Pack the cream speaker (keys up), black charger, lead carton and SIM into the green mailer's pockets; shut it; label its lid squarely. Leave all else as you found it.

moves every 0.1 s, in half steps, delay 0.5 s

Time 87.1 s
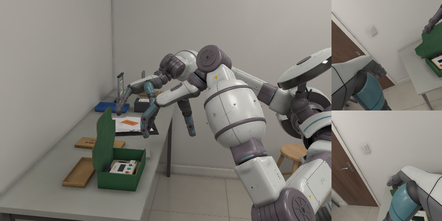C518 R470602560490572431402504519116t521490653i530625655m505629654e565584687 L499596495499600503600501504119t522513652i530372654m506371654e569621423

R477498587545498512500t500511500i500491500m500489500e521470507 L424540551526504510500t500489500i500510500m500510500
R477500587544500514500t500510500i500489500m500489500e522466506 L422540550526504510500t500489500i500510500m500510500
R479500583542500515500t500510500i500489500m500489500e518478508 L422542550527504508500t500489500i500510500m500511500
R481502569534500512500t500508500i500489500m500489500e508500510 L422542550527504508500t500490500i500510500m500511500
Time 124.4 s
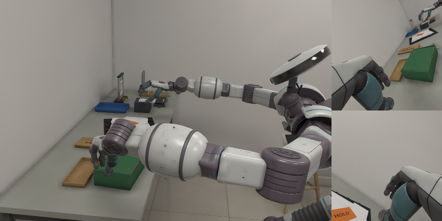C518 R470651773432573498427432498041t521527653i529589654m506588654e636634752 L444638518484596523554528421030t521467653i530417655m506417654e570599435

B502496495
hold
hold
hold
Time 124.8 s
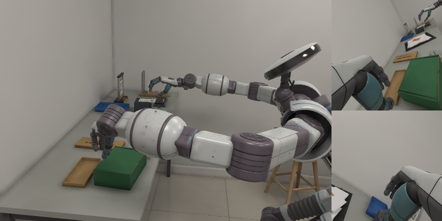C518 R485651802432573503427432504041t521527653i529589654m506588654e648635768 L438638550486596524547527416030t521467653i530417655m506417654e555599458

hold
hold
hold
hold
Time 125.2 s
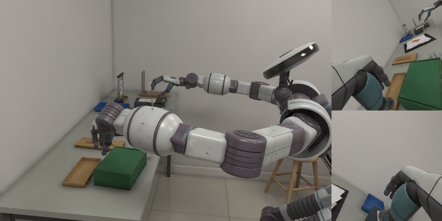C518 R488650806432573504427432505041t521527653i529589654m506588654e652635772 L437638554487596524546528416030t521467653i530417655m506417654e552599464

R508498521
R517498545
R525498569
R530500582501500503500
